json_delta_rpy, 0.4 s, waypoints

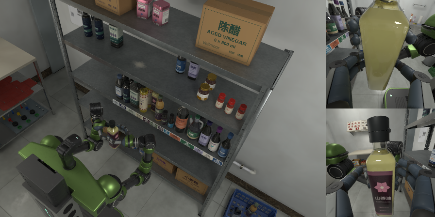R 374 -10 1121, -2 100 0, 100 2 1, 79, tips 0 -49 145, 12 47 147, -12 48 147. L 374 6 1070, -3 -97 -25, -100 3 1, 51, tips 0 33 144, 12 -35 146, -12 -35 146. Base. Camera -318 -715 2442, 59 32 -74, 55 -83 8

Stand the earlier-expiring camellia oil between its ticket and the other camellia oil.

{"right": {"position": {"x": -0.3, "y": 0.0, "z": 0.1}, "grip": 0.56, "thumb": {"thumb_x": 0.0, "thumb_y": 5.0, "thumb_z": 0.0}, "index": {"index_x": 0.0, "index_y": -5.0, "index_z": 0.0}, "middle": {"middle_x": 0.0, "middle_y": -5.0, "middle_z": 0.0}}, "left": {"position": {"x": -0.2, "y": 0.2, "z": 1.4}, "grip": 0.29, "thumb": {"thumb_x": 0.0, "thumb_y": -37.5, "thumb_z": -15.8}, "index": {"index_x": 0.0, "index_y": 34.9, "index_z": -11.0}, "middle": {"middle_x": 0.0, "middle_y": 33.9, "middle_z": -11.0}}, "base": {"forward": 0.1, "left": 0.1, "turn_left": 0.0}}
